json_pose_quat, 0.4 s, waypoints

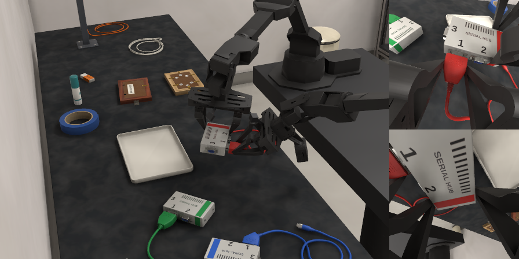R 455 -164 99, -3 -26 -96, 88 -46 10, 59. L 433 -80 83, 71 -34 -61, -44 -90 -1, 32. Camera 811 897 773, -23 -82 -52, -96 29 -4
{"right": {"position": [0.455, -0.164, 0.099], "rotation": [0.107, 0.851, 0.508, -0.079], "gripper": 0.059}, "left": {"position": [0.433, -0.080, 0.083], "rotation": [0.096, 0.875, -0.203, 0.429], "gripper": 0.032}}

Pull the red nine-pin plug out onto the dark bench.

{"right": {"position": [0.455, -0.162, 0.098], "rotation": [0.104, 0.852, 0.508, -0.076], "gripper": 0.055}, "left": {"position": [0.432, -0.080, 0.083], "rotation": [0.083, 0.880, -0.180, 0.431], "gripper": 0.028}}
